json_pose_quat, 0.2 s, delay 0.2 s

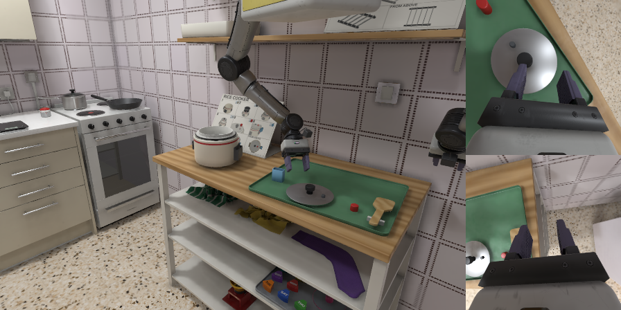R 437 -147 1069, 62 34 -71, 48 -88 0, 45. L 172 199 955, -18 -62 -76, -97 26 1, 56. Base. Camera -420 -624 1372, 35 87 -35, 93 -37 0
{"right": {"position": [0.437, -0.147, 1.069], "rotation": [0.096, -0.896, -0.226, -0.370], "gripper": 0.045}, "left": {"position": [0.172, 0.199, 0.955], "rotation": [0.278, 0.572, -0.744, 0.205], "gripper": 0.056}, "base": [0.000, 0.000, 0.000]}

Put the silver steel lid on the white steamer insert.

{"left": {"position": [0.197, 0.163, 0.939], "rotation": [0.245, 0.658, -0.670, 0.241]}}
